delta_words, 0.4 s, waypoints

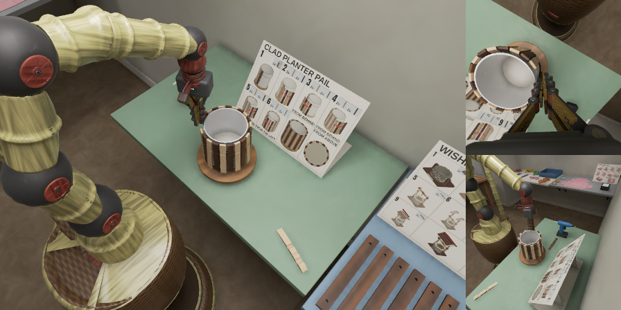R -103 798 668, 0 100 -1, -97 0 25, 0. Base. Camera 1001, 0 83 55, 100 0 0

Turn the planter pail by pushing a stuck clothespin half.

R right 1 up 14 near 1 tipaway 0
